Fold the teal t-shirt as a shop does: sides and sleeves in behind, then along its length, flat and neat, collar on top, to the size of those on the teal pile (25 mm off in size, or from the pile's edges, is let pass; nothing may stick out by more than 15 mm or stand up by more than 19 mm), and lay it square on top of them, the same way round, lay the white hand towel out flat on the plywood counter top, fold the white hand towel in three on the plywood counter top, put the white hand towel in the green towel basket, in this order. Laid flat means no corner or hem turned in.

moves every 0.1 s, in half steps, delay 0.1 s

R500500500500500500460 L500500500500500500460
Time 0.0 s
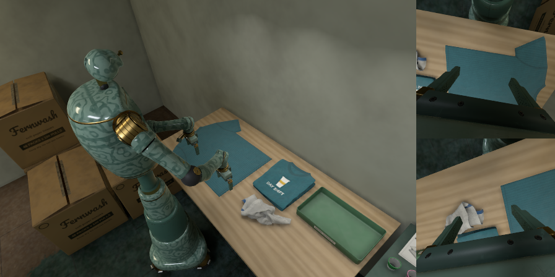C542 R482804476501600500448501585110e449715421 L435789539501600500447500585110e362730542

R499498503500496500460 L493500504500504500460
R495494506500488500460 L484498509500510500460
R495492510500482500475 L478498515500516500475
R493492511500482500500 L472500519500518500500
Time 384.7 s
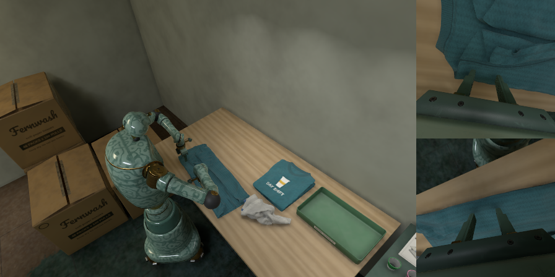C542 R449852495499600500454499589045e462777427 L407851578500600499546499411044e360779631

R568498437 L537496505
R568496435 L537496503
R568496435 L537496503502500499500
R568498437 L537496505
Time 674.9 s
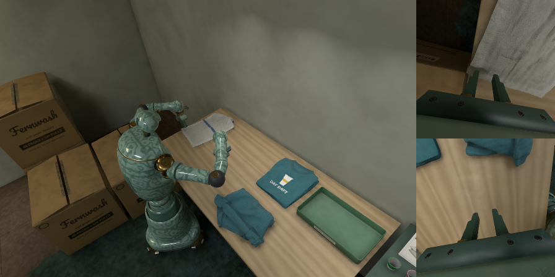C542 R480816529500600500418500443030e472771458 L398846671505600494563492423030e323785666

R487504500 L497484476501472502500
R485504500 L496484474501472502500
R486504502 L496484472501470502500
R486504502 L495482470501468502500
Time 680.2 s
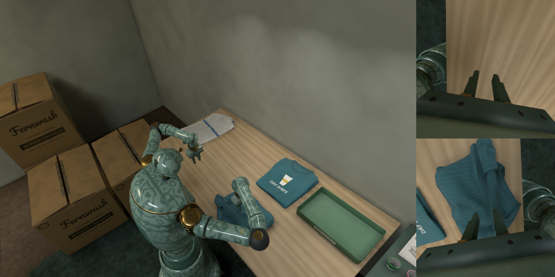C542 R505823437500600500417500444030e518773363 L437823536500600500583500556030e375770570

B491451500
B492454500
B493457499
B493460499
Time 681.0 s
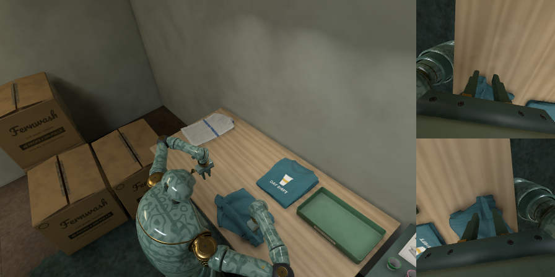C542 R521823403500600500417500444030e533773331 L453823502500600500583500556030e391770537

B497481500
B497486500
B498491500
B499496500
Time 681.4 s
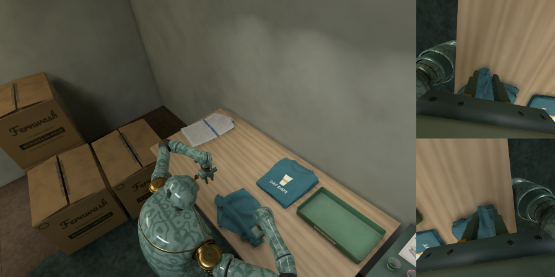C542 R524823396500600500417500444030e536773324 L456823495500600500583500556030e393770531

hold
hold
hold
hold
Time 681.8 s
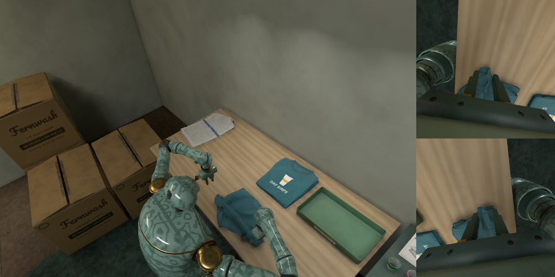C542 R524823395500600500417500444030e536773324 L456823495500600500583500556030e393770531

R504510511500500500504 L509510495500500500506
R508520527 L519524492
R513526536 L524532490
R514530538 L526532490
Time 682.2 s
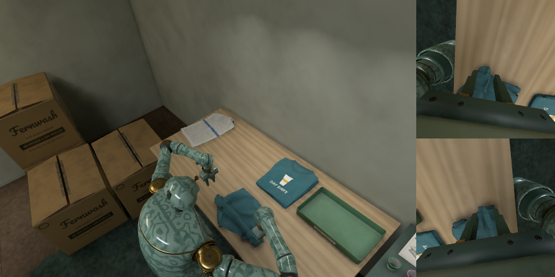C542 R526826399500600500417500444034e538775329 L459827493500600500583500556036e398772531

R513534536 L526536488
R511538536 L526538488
R511540534 L524540488
R509542529 L520540490
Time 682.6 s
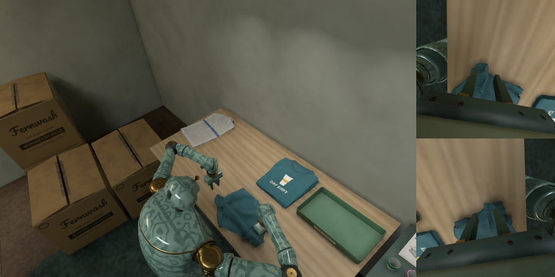C542 R529834407500600499417499444034e540780337 L465835491500600500583500556036e405777530

R503546518 L515538493
R500548508502498499500 L509536495
R499550504 L505536496
R497550503 L505534496
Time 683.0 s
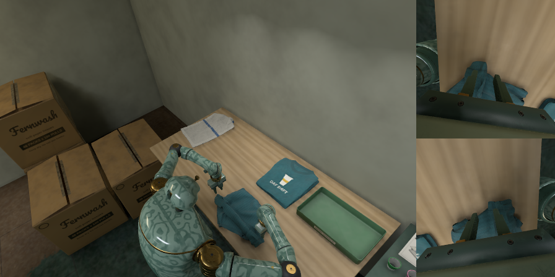C542 R530845411500600500418499443034e540787340 L468844490500600500583500556036e408782529

R496542499 L501532497
R492532496 L499530498
R487522493 L499528498
R482516491 L498524501
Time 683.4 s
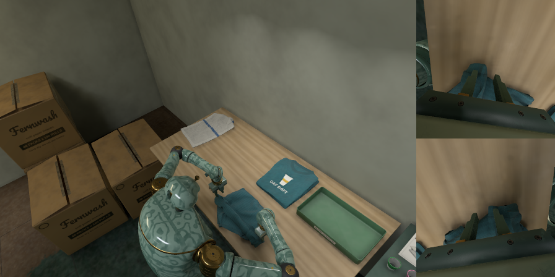C542 R529854411500600500418500443034e539791340 L469851489500600500583500556036e409786529

R487514491 L498518501
R494516495 L497514499
R497514499 L500510500
R498512501 L500506500
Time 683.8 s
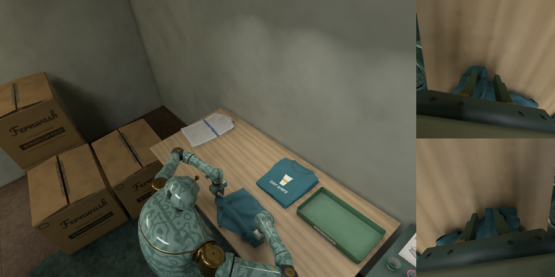C542 R527857410500600500418500443034e538793339 L468855489500600500583500556036e409788528

R500508500
hold
hold
hold
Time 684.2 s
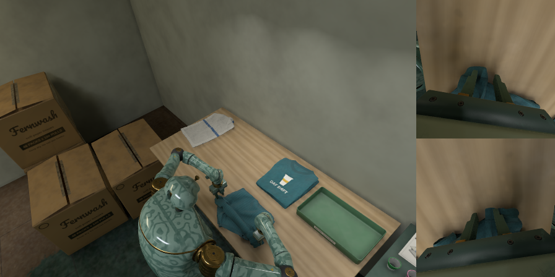C542 R527859410500600500418500443034e538794339 L468856489500600500583500556036e409788528

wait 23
R497504499 L500502500
R497506499 L500504500
R500504500
hold
hold
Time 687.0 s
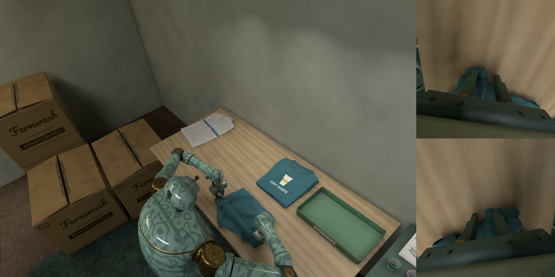C542 R526859410500600500418500443034e538794339 L469856489500600500583500556036e409789528

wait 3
R499502498499500498497 L500498500500500500497
hold
L500500500500500500497
R500502500500500500497
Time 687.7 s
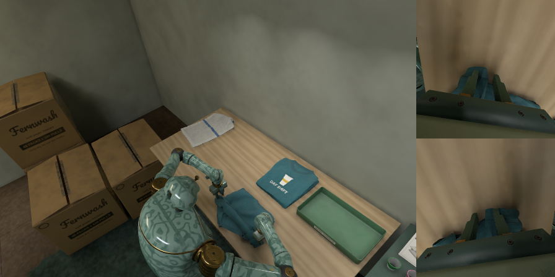C542 R526859410500600500418500443034e538794339 L469856489500600500583500556029e409789528

L499500498500500500497
R500502500500500500497
R500502500500500500497 L500498500500500500497
hold
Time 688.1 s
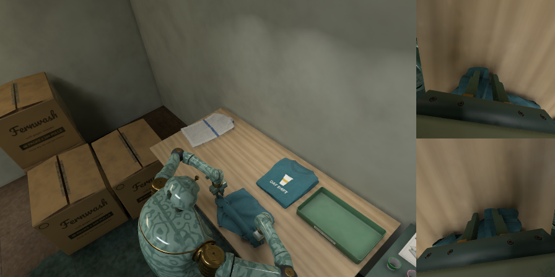C542 R526859410499600500418499443028e538794339 L469856489500600500583500556024e409789528

R500502500501500497497 L500500500502500499497
hold
R499502498500500500497 L499500498500500500497
hold
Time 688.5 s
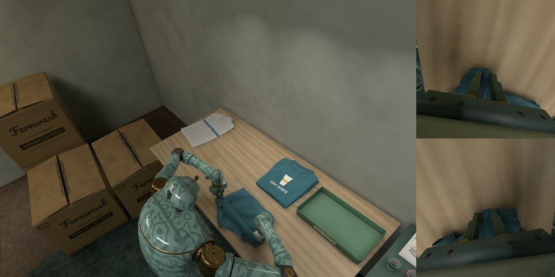C542 R526859410500600500418500443023e538794339 L469856489500600500583500556018e409789528

R502502499500500500497 L500498500500500500497
hold
R500502500499502498497 L500500500500500500497
hold
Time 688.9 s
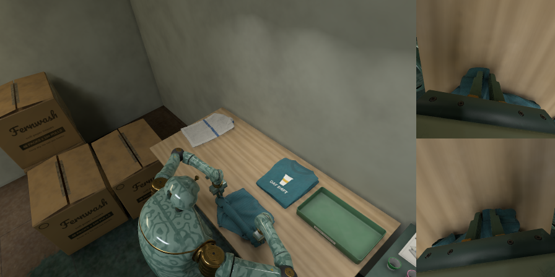C542 R526859410499600500418500443017e538794339 L469856489500600500583500556012e409789528

R500502500500500500497 L498500501500500500497
hold
R502502499500500500497 L500498500500500500497
hold
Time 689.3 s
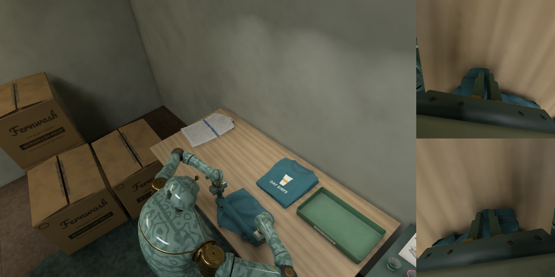C542 R526859410499600500418499443012e538794339 L468856489500600500583500556004e409789528

R500502500499500498497
hold
R500502500502500499497 L500500500500500500497
hold
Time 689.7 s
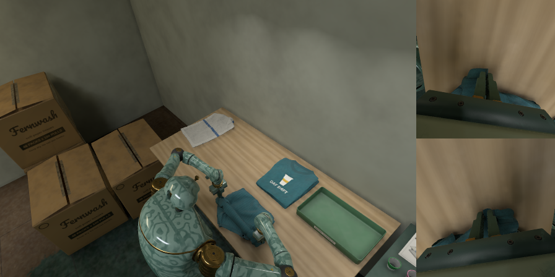C542 R526859410500600500418500443006e538794339 L468856489500600500583500556003e409789528

R501504497500500500497
L499500498500500500506
hold
hold
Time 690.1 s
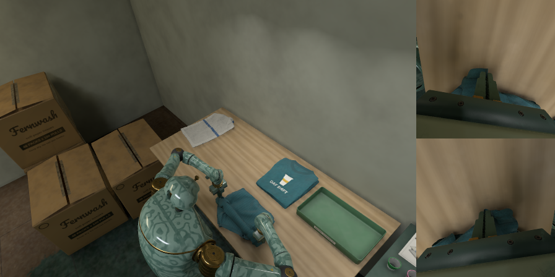C542 R526859410500600500418500443002e538794339 L468856489500600500583500556003e409789528

hold
R500504500499500498506
hold
hold
hold
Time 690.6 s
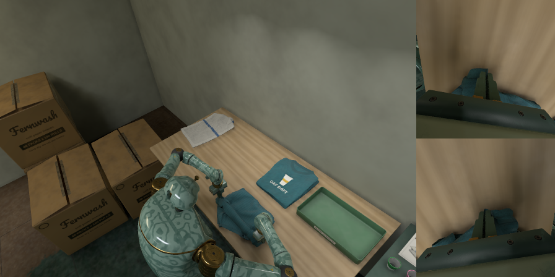C542 R526859410500600500418500443002e538794339 L468856489500600500583500556003e409789528

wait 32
R504486499500500500492 L502484506500500500492
R506468500 L504468511
R509452501 L503456516
R511442503 L503450518
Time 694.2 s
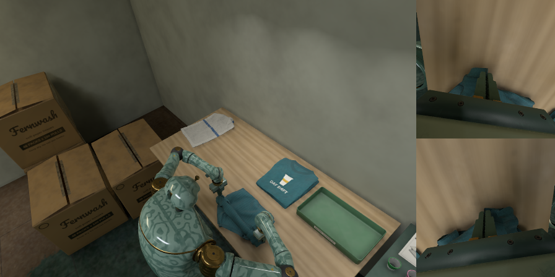C542 R528853410500600500418500443002e539791339 L469850491500600500583500556003e408785529

R515436502 L506444519
R519434500499500503500 L507440521500498500500
R521434500 L505440524
R521438502 L505444522
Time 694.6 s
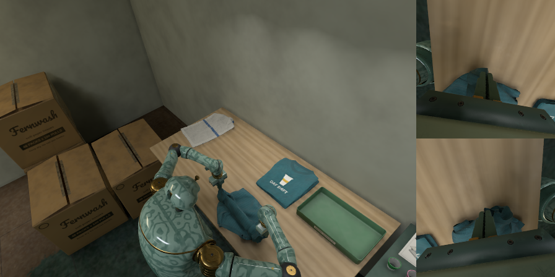C542 R532839410499600500418499443002e540782338 L470838496500600500582500557003e406778530

R520446502 L505452517
R517458501 L504462513
R510478499 L502478508
hold
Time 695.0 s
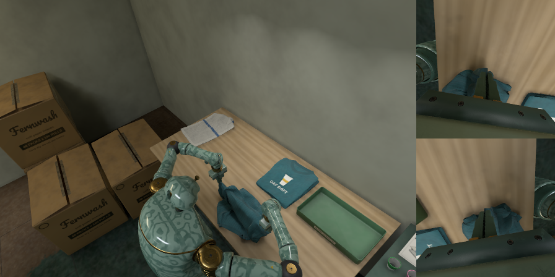C542 R535830410499600500418499443002e540777339 L471829499500600500582500557003e406774530

hold
hold
hold
hold
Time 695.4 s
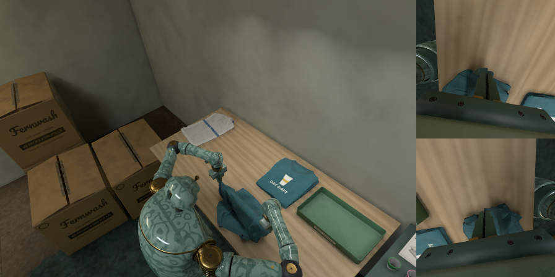C542 R535830410499600500418499443002e540777338 L471830499500600500582500557003e406774530

R497500499
hold
hold
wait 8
R495508504499500498500 L498518507
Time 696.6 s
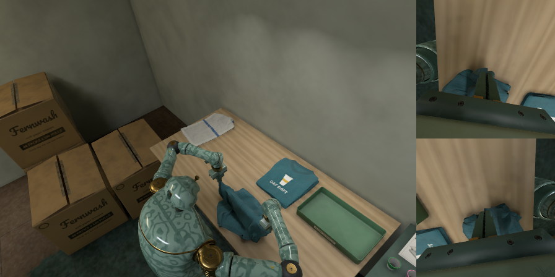C542 R535830410499600500418499443002e540777338 L471830499500600500582500557003e406774530

R492516509 L496538514
R491522511 L494548514
R488524510 L493552513
R488526508501502497500 L492550509501502497500
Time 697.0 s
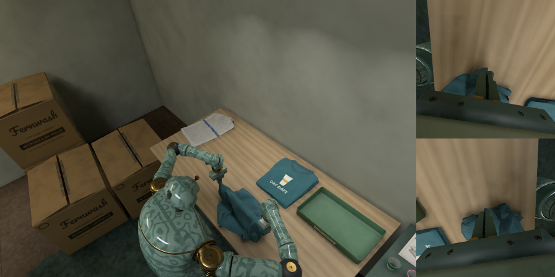C542 R534834412500600499418500443002e541780341 L471838502500600500582500557003e404779530

R487526504 L489546504505502494500
R485524500500500500500 L474538491506500492500
R485524498 L463532482507500489500
R487520498 L457530478509500487500
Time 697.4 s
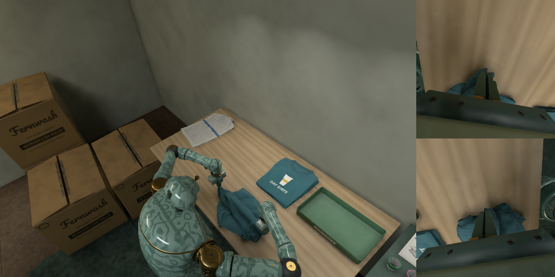C542 R531840413500600500417500444002e540783342 L467848501504600503582495556003e398784530

R491518497 L459528477509500487500
R492516496 L464524480507500489500
R494514495 L469520482506500492500
R497512497 L472516484504500492500
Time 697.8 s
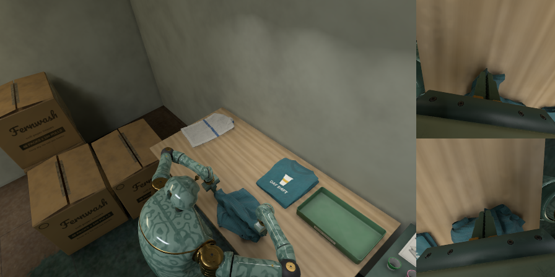C542 R529844413500600500417500444002e540785342 L459854497513599509581484556003e390788530

R497508499 L477512486505500494500
R497504499 L487506491503500497500
hold
hold
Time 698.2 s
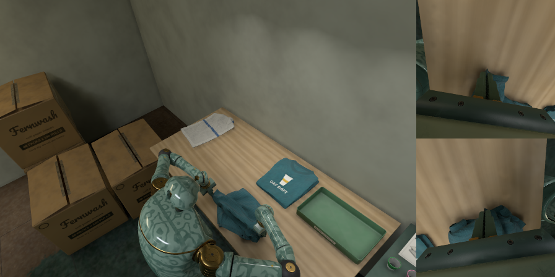C542 R528846412500600500417500444002e540786342 L455856494517598512581479555003e387789529

hold
hold
hold
R502498499
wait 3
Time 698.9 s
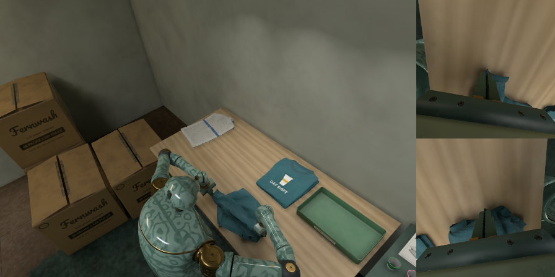C542 R529846412500600500417500444002e540786342 L455856495517598512581479555003e388789529

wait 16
L498498501499500503540
L498498501497500503540
L500498500497500503540
L500496500497500505512
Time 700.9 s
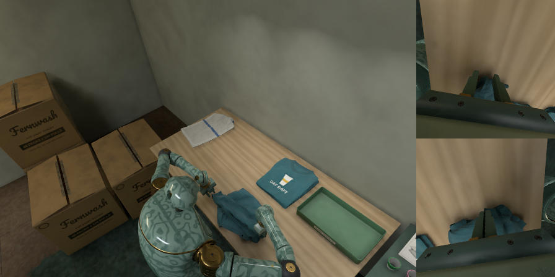C542 R529846412500600500417500444002e540786342 L455856495515598510581482556043e388788529

L500494500495500506500
L500490500495500506500
L504474501496500508500
L511462501496500508500
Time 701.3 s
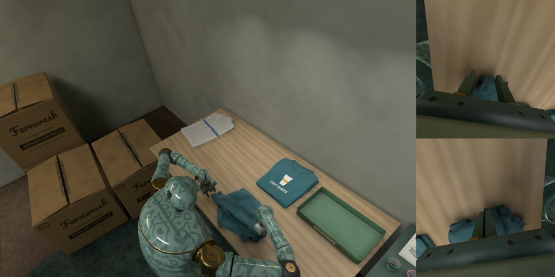C542 R528846412500600500417500444002e540786342 L455853495510599507582488556044e390787530

L516468504494500508500
L519482507494500508500
L524492509496500508500
L531498511496500508500
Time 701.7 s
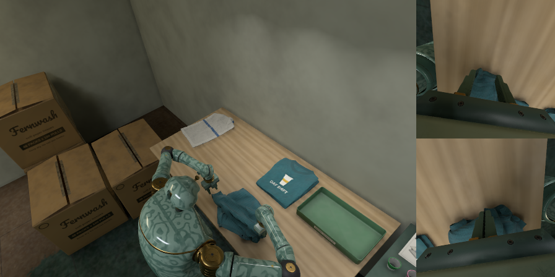C542 R528846412500600500417500444002e540786342 L460848496504600503582495556044e395784530

L538504513495500506500
L538508515497500505500
L524504509499500503500
hold
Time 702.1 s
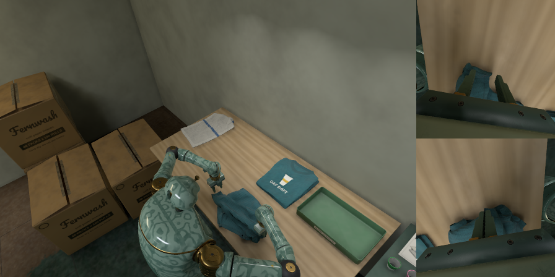C542 R529846412500600500417500444002e540786342 L467850499500600500583500556044e402785530

hold
L498500501
L502502499
L511508495501500497500
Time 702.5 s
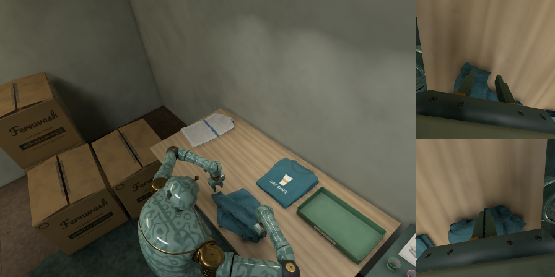C542 R529846412500600500417500444002e540786342 L467850499500600500583500556044e402785530

L517516488
L515524487503500497500
L508532491
L503534495501500497500
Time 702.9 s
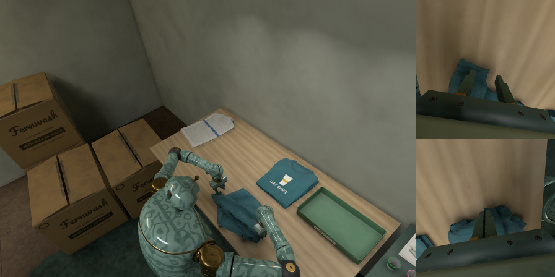C542 R529846412500600500417500444002e540786342 L470855497502600502582497557044e406788529

L499532498
L499518498
hold
L500504500
hold
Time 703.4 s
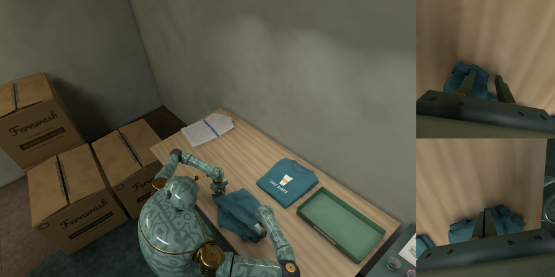C542 R528846412500600500417500444002e540786342 L470859497503600502583497556044e406791528

hold
L500504500500498500497
hold
L498504501501500497497
hold
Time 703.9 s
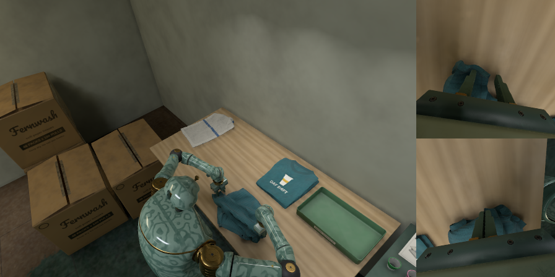C542 R528846412500600500417500444002e540786342 L470859497502600501582497557039e406791528

L500502500502500499497
R500498500
L500504500500500500497
hold
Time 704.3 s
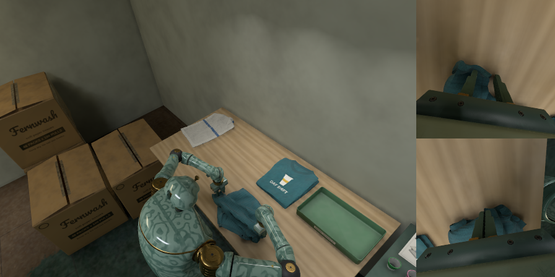C542 R529846412500600500417500444002e540786342 L470859497503600502582497557033e406791528

L498502501500500500497
hold
L501502502501500497497
hold
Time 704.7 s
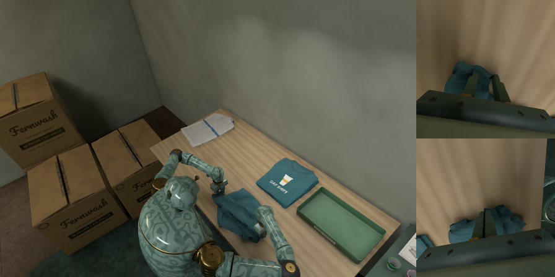C542 R529846412500600500417500444002e540786342 L470859497502600502582497557028e406791528

L498502501500500500497
hold
L501502502502500499497
hold
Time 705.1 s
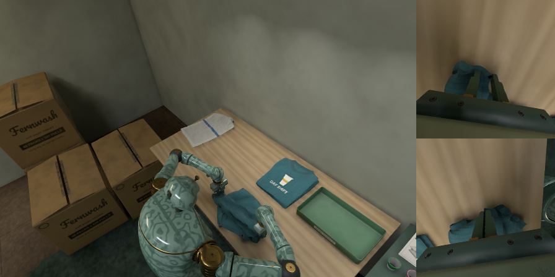C542 R529846412500600500417500444002e540786342 L470859497503600502582497557023e406791528

L498502501500500500497
hold
L498502501500500500497
hold
